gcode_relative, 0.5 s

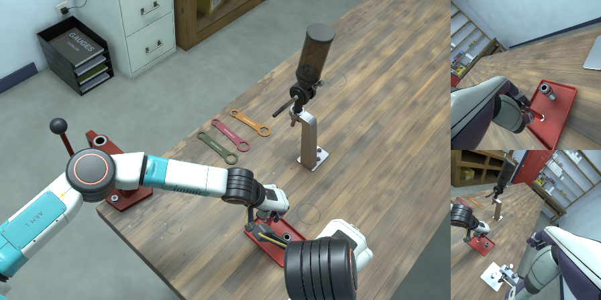R 520 -233 437, 0 0 -100, 100 0 0, 93, tips 15 -10 122, 21 103 119, 4 105 123, -13 105 119, -28 101 98. L 691 -54 77, 0 0 -100, -86 51 1, 9, tips 15 -37 122, 21 -63 123, 3 -59 123, -13 -57 119, -27 -58 107. Camera 205 -257 1085, 46 36 -81, 68 -73 6

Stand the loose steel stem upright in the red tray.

T2 G91 G1 X0.0 Y0.0 Z0.0 A0.0 B0.0 C0.0 S38.9
T2 M100 (thumb) -0.1 14.6 0.1
T2 M100 (index) 0.0 -13.8 0.2
T2 M100 (middle) 0.0 -12.9 0.0
T2 M100 (ring) 0.0 -15.0 0.0
T2 M100 (little) -0.2 -14.3 0.1
